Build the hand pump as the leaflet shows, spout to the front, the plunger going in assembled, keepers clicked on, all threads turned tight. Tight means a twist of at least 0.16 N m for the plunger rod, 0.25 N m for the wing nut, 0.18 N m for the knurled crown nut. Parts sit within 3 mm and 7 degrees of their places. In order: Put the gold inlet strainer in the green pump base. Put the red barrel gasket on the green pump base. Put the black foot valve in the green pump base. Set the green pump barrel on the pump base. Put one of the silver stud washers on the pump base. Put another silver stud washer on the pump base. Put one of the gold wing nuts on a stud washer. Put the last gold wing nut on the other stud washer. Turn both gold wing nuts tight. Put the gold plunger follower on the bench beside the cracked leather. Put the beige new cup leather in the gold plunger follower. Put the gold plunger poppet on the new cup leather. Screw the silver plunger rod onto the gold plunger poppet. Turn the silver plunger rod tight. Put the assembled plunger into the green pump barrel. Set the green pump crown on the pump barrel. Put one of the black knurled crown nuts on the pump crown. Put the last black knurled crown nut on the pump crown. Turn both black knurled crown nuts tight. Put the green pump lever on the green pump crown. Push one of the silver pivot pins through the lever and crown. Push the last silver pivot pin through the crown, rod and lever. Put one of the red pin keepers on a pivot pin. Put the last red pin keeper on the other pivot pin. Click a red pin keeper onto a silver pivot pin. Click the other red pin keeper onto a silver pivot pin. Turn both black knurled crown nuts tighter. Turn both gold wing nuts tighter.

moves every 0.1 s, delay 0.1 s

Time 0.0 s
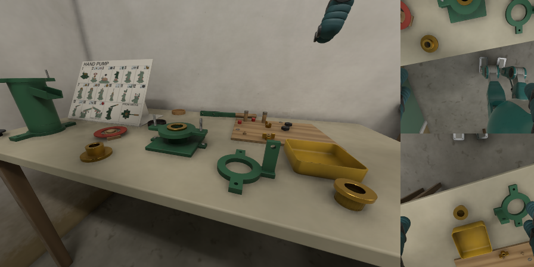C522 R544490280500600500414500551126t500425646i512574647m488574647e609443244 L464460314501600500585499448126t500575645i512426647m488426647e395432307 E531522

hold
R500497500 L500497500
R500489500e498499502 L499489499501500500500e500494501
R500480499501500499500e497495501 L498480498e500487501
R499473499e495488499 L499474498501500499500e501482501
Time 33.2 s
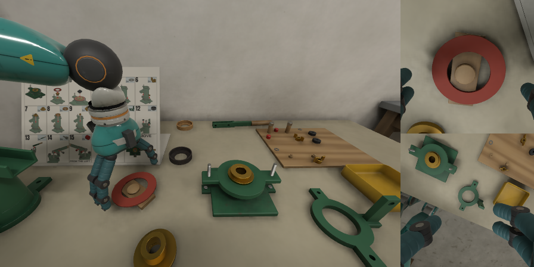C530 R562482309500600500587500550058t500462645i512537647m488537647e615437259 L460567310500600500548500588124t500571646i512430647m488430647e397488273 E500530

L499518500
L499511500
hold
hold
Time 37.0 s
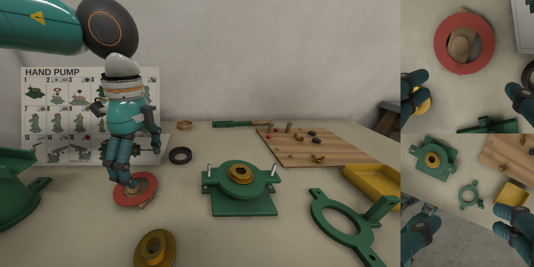C530 R562482309500600500587500550058t500462645i512537647m488537647e615437259 L469554310500600500531500595089t500554646i512448647m488448647e401483277 E500530

L484508501500511500500t500512500i500488500m500489500
L485512500499511500500t500507500
L490515500500507500500t500503500
L496515500500503500500t500500499
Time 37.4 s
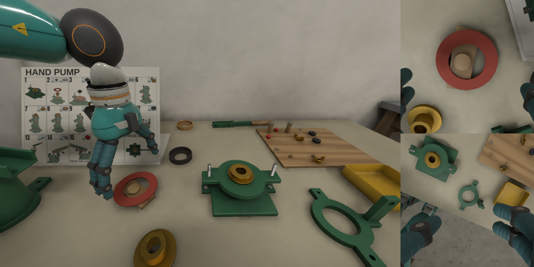C530 R562482309500600500587500550058t500462645i512537647m488537647e615437259 L462558310500600500547500588125t500572646i512430647m488430647e397485274 E500530

L499513500t500499500
L500509500
hold
L500501500
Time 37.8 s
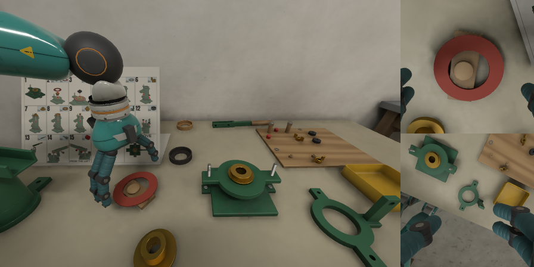C530 R562482309500600500587500550058t500462645i512537647m488537647e615437259 L461563310500600500548500588124t500571645i512430647m488430647e397487274 E500530

hold
hold
L500509500
L500518500
L500521500
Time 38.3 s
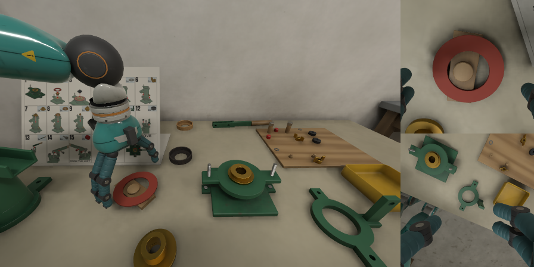C530 R562482309500600500587500550058t500462645i512537647m488537647e615437259 L461566310500600500548500588124t500571646i512430647m488430647e398489274 E500530

L500518501
L500511500
hold
hold
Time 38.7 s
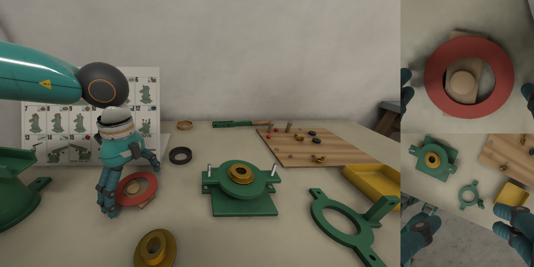C530 R562482309500600500587500550058t500462645i512537647m488537647e615437259 L461572310500600500548500588124t500571646i512430647m488430647e399492273 E500530

hold
Lt500496500i500503500m500503500
Lt500488500i500511500m500511500
Li500511500
Lt500491499i500510499m500510499
Lt500494499i500510499m500510499
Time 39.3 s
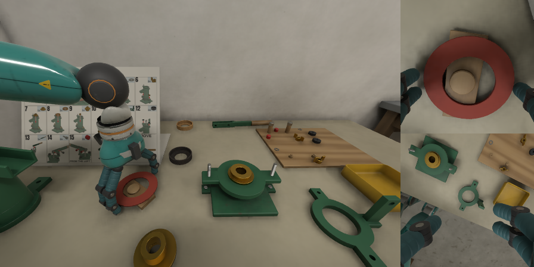C530 R562482309500600500587500550058t500462645i512537647m488537647e615437259 L461572310500600500548500588103t500560646i512440647m488440647e399492273 E500530

Lt500495500i500504500m500504500
Lt500507500i500498500m500505500
Lt500502501i500503500m500501500
Lt500497502i500507501m500505501
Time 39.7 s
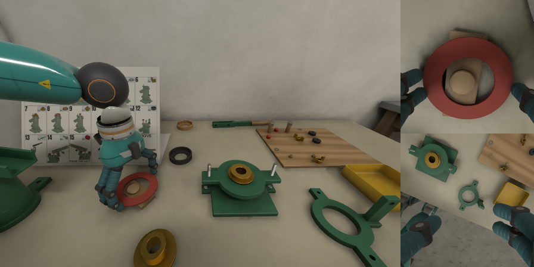C530 R562482309500600500587500550058t500462645i512537647m488537647e615437259 L461572310500600500548500588099t500561645i512442646m488447647e399491273 E500530

Lt500486501i500514500m500510500
Lt500486501i500513501m500510500
Li500513500m500509499
Lm500507500
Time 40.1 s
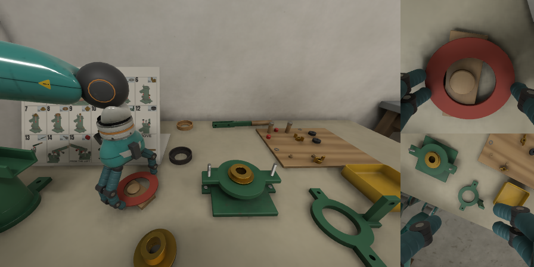C530 R562482309500600500587500550058t500462645i512537647m488537647e615437259 L461572310500600500548500588093t500559646i512446646m488451647e399491273 E500530

Lt500495500i500507500m500503500
Lt500500499i500496500m500494500
hold
hold
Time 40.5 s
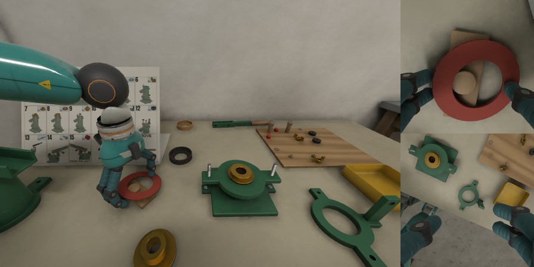C530 R562482309500600500587500550058t500462645i512537647m488537647e615437259 L461572310500600500548500588083t500552646i512452647m488452647e399492273 E500530

hold
hold
Lt500505500i500495500m500495500
Lt500513500i500487500m500486500
Lt500518500i500481500m500481500
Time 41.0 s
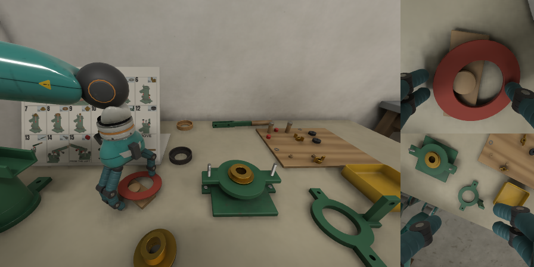C530 R562482309500600500587500550058t500462645i512537647m488537647e615437259 L461572310500600500548500588093t500556646i512446647m488446647e399491273 E500530

hold
Lt500509500
Lt500504500m500497500
Lt500501500
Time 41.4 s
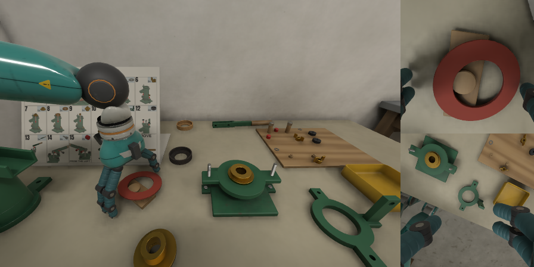C530 R562482309500600500587500550058t500462645i512537647m488537647e615437259 L461572310500600500548500588124t500571646i512430647m488430647e399491273 E500530

hold
hold
hold
L500489500500498500500
L500479500499495501500
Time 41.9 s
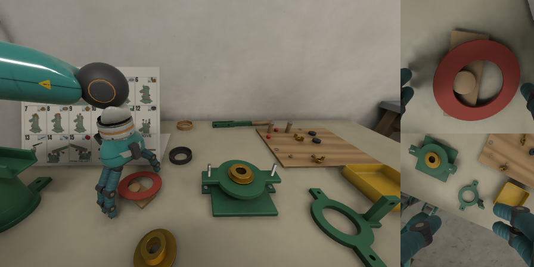C530 R562482309500600500587500550058t500462645i512537647m488537647e615437259 L461572310500600500548500588124t500571646i512430647m488430647e399491273 E500530

L501477502498485502500
L503481503497474503500
L503485504496468505500
L503488504496466506500
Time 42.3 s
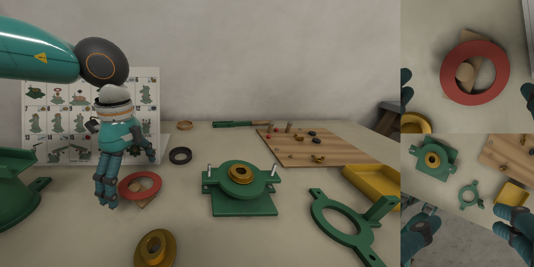C530 R562482309500600500587500550058t500462645i512537647m488537647e615437259 L461563311498600497527504596124t500571646i512430647m488430647e399488275 E500530

L503489504497465506500
L503491503498466507500
L502495503498468507500
L502501503499472507500
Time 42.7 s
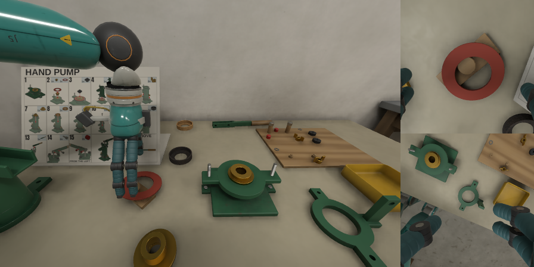C530 R562482309500600500587500550058t500462645i512537647m488537647e615437259 L463558312492599489474509596124t500571646i512430647m488430647e405487278 E500530

L501510502499482505500
L501517500
L500512500500499500500
L500504500
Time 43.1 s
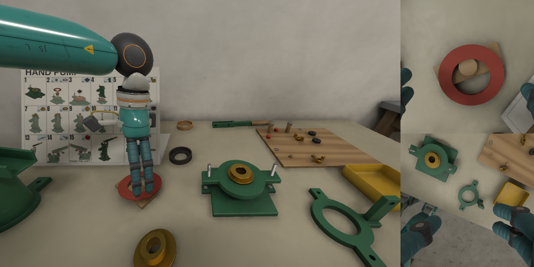C530 R562482309500600500587500550058t500462645i512537647m488537647e615437259 L463562313488598484448508585124t500571646i512430647m488430647e409490279 E500530

hold
hold
L500509502
L501518503
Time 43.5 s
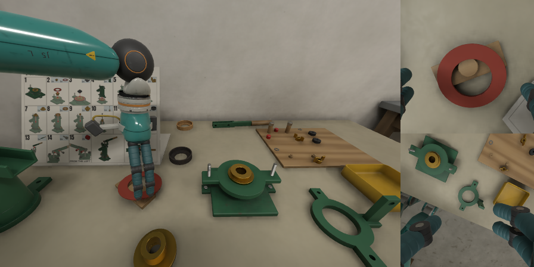C530 R562482309500600500587500550058t500462645i512537647m488537647e615437259 L463563313489598484448508585124t500571646i512430647m488430647e409490279 E500530

L502521501
L502518501
L500511501
L500504500
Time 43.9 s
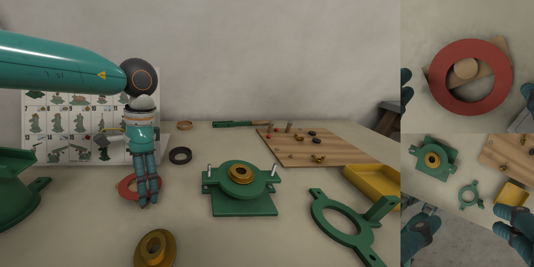C530 R562482309500600500587500550058t500462645i512537647m488537647e615437259 L464571314489598484448508585124t500571646i512430647m488430647e412494279 E500530

hold
hold
Lt500491500i500509500m500508500
Lt500488500i500512500m500512500
Li500512500m500511500
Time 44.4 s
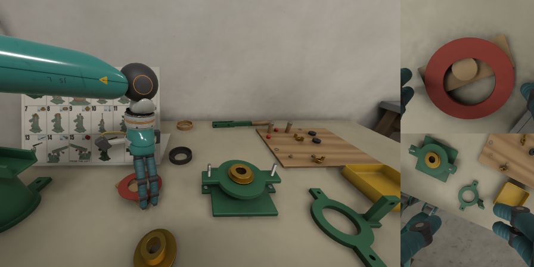C530 R562482309500600500587500550058t500462645i512537647m488537647e615437259 L464572314489598484448508585121t500569646i512432647m488431647e412495279 E500530

Lt500493500i500511500m500511500
Lt500495500i500505500m500504500
Lt500496500i500505500m500504500
Lt500494500i500504500m500504500
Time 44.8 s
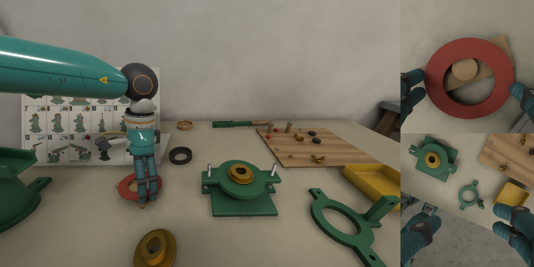C530 R562482309500600500587500550058t500462645i512537647m488537647e615437259 L464572314489598484448508585095t500557646i512446647m488445647e412495279 E500530

Lt500505500
Lt500501500i500502500m500501500
Lt500497500i500503500m500503500
Li500503500
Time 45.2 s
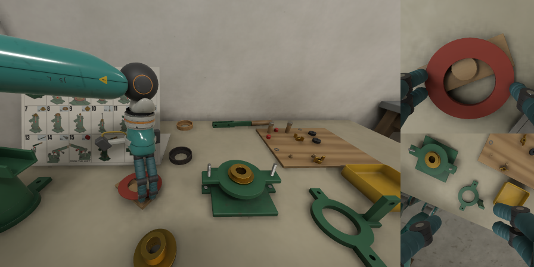C530 R562482309500600500587500550058t500462645i512537647m488537647e615437259 L464572314489598484448508585092t500557646i512449647m488447647e412495279 E500530

Lt500493500i500506500m500506500
hold
Lt500494500i500506500m500506500
Lt500494500i500506500m500506500
L500495500
L500484500
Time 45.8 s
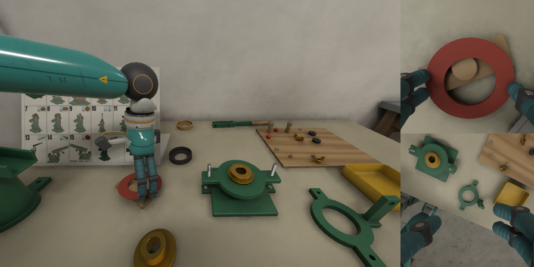C530 R562482309500600500587500550058t500462645i512537647m488537647e615437259 L464571314489598484448507585087t500554645i512451646m488449646e412495279 E500530

L507472500500503499500t500494500i500502500m500504500
L518463499501507498500t500501500i500495500m500497500
L528460498501512497500
L521474499501509498500
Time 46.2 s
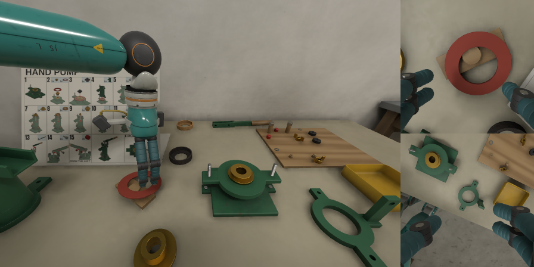C530 R562482309500600500587500550058t500462645i512537647m488537647e615437259 L471556313490599487457508590082t500550646i512452647m488452647e413487282 E500530

L508492500500503499500
hold
hold
hold
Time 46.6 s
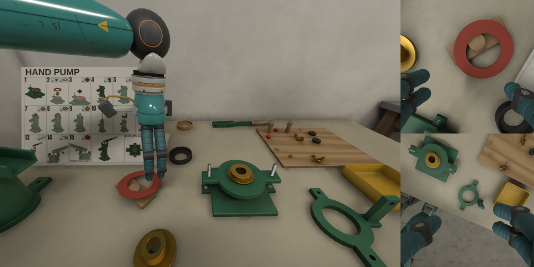C530 R562482309500600500587500550058t500462645i512537647m488537647e615437259 L473554313491599487460508591084t500551646i512450646m488450647e414486282 E500530

L495503500499499500500m500499500
L489507501499498501500t500509500i500491500m500491500
L483511502498496502500t500516500i500484500m500484500
L480514503498495502500i500485500m500485500
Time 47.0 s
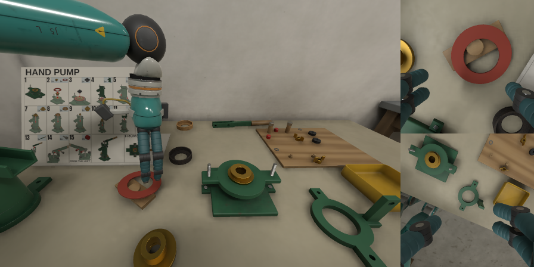C530 R562482309500600500587500550058t500462645i512537647m488537647e615437259 L470556314490598486458509590092t500555646i512446647m488446647e413487282 E500530

L481517503498496501500
L485518502499497501500
L492516501
L498512500500499500500
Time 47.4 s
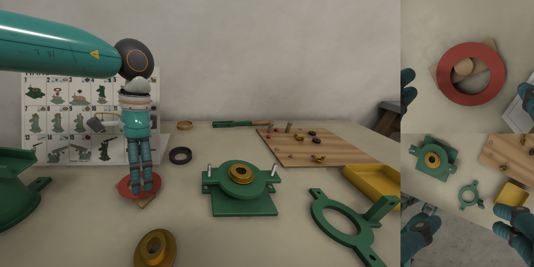C530 R562482309500600500587500550058t500462645i512537647m488537647e615437259 L462563315489598483452510587116t500567646i512434647m488434647e410490280 E500530

hold
L501502500
hold
L500500500
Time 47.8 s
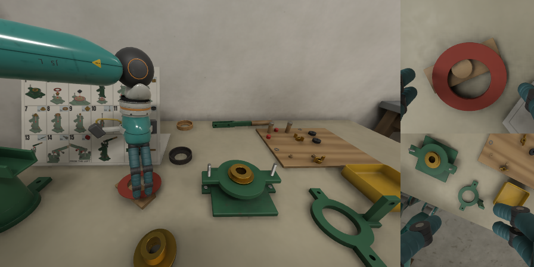C530 R562482309500600500587500550058t500462645i512537647m488537647e615437259 L462566315489598482452510587117t500568646i512434647m488434647e411492279 E500530

L500501500
L500508500
L500515500
L500517501
L500515501
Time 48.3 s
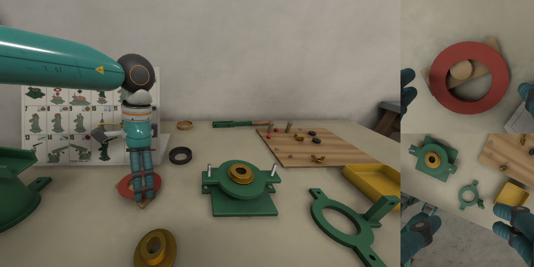C530 R562482309500600500587500550058t500462645i512537647m488537647e615437259 L462569315489598482452510587117t500568646i512434647m488434647e411493279 E500530

L500509500
hold
L500503500499500500500
hold
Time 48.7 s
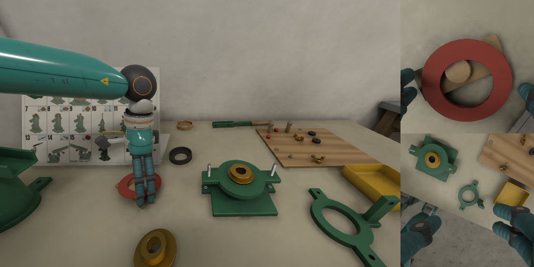C530 R562482309500600500587500550058t500462645i512537647m488537647e615437259 L462573315489598483452509587117t500568646i512434647m488434647e413495279 E500530

hold
Lt500495500i500504500m500504500
L499502500t500487500i500512500m500512500
hold
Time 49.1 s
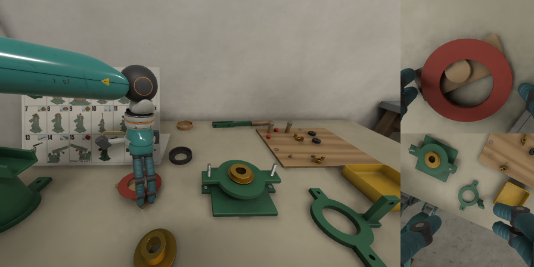C530 R562482309500600500587500550058t500462645i512537647m488537647e615437259 L462573315488598483451509587114t500567645i512436647m488436647e413495279 E500530

Li500511500m500499500
Lt500491501i500505500
Lt500492501i500504500
Lt500502501i500501500m500503500
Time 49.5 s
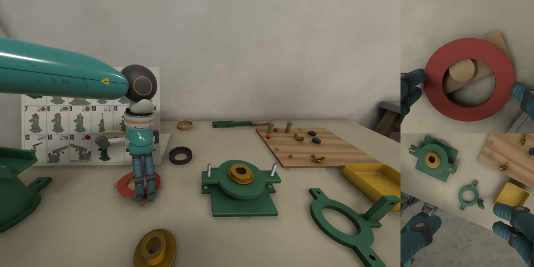C530 R562482309500600500587500550058t500462645i512537647m488537647e615437259 L462573315488598483452509587098t500558645i512447647m488438647e413495279 E500530

Lt500498501i500504500m500509500
Lt500494502i500508501m500512501
L500502499t500491502i500508501m500510501
Lt500488501i500510500m500509500
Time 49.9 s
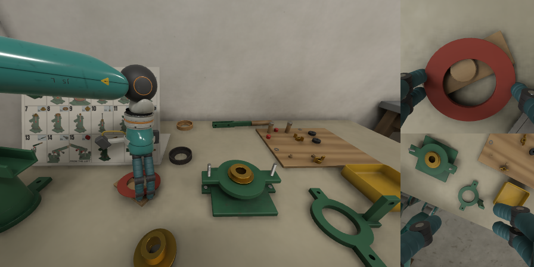C530 R562482309500600500587500550058t500462645i512537647m488537647e615437259 L462573315488598483452509587094t500559646i512450647m488446647e413495279 E500530

Lt500487501
Lt500487500i500510500
Lt500487500i500511500m500507500
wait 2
L500497499
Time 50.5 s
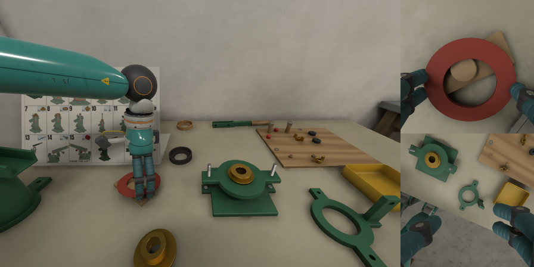C530 R562482309500600500587500550058t500462645i512537647m488537647e615437259 L462573315489598483452510587092t500557645i512450647m488447647e413495279 E500530

L500492499
L499489500
L499490500t500491500i500510499m500508500
L500493500t500505500i500491500m500496500
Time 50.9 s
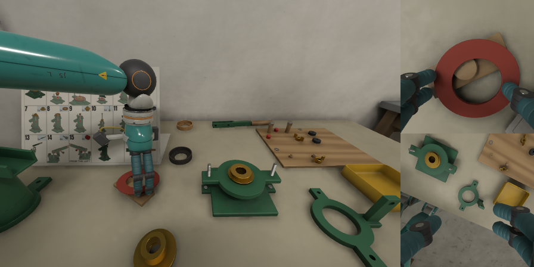C530 R562482309500600500587500550058t500462645i512537647m488537647e615437259 L462570315489598482452510587074t500547646i512459647m488453647e412494279 E500530

hold
hold
Lt500503499
hold
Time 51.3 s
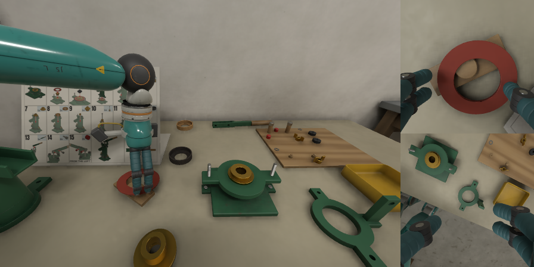C530 R562482309500600500587500550058t500462645i512537647m488537647e615436259 L462568315489598482452510587083t500551646i512452647m488450647e411493279 E500530

R500500500 L499500499500502500500t500505500i500494500m500495500
L497500497499508499500t500514500i500486500m500487500
L494499495498515497500i500484500m500485500
L491499492497523495500t500512499
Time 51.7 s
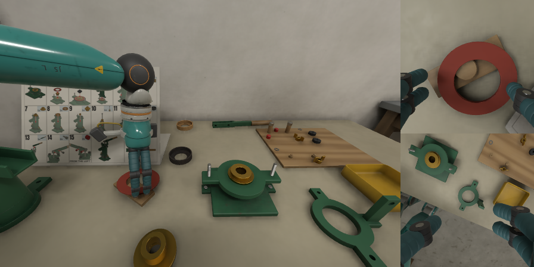C530 R562482309500600500587500550058t500462645i512537647m488537647e615436259 L462568314489598482457511589094t500556646i512445647m488445647e411492279 E500530

L488499489496529494500
L486499488496533494500
L486499488496535494500t500501500
L487499489495535494500
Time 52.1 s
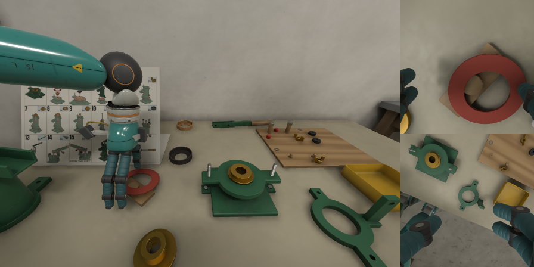C530 R562482309500600500587500550058t500462645i512537647m488537647e615436259 L457567310489598482498518598116t500568645i512434647m488434647e404491277 E500530

L489499491495535494500
L492498494496535493500
L496498498496535493500
L500499502495535493500
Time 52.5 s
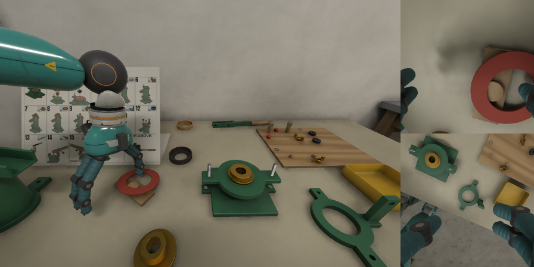C530 R562482309500600500587500550058t500462645i512537647m488537647e615436259 L452567306490598482551521584117t500568645i512434647m488434647e399489274 E500530

L503499506495535494500
L507498510496535494500
L510498513496535493500
L511499514496535493500
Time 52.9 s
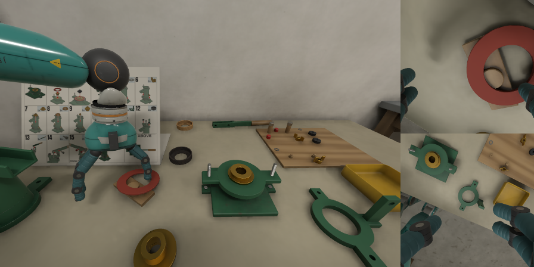C530 R562482309500600500587500550058t500462645i512537647m488537647e615436259 L454566309490598481591517538117t500568645i512434647m488434647e402488277 E500530

L511499514496535493500
L511499513497533494500
L509501512497528494500
L507504508498520496500
